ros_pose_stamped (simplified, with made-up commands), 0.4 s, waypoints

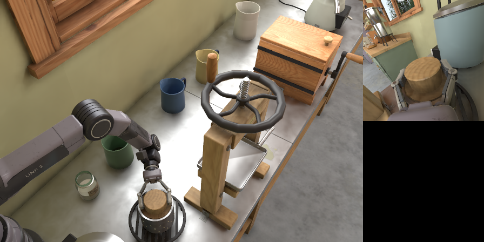R 352 -252 125, -71 -70 -7, -70 71 -1, 69. Camera 46 -582 1005, 52 39 -76, 59 -81 -2
pose: {position: {x: 0.3524, y: -0.2518, z: 0.1251}, orientation: {x: 0.275, y: -0.677, z: 0.261, w: 0.631}}
gripper: {position: 0.0687}

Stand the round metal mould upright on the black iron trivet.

pose: {position: {x: 0.3708, y: -0.2337, z: 0.1671}, orientation: {x: 0.275, y: -0.677, z: 0.261, w: 0.630}}
gripper: {position: 0.0917}
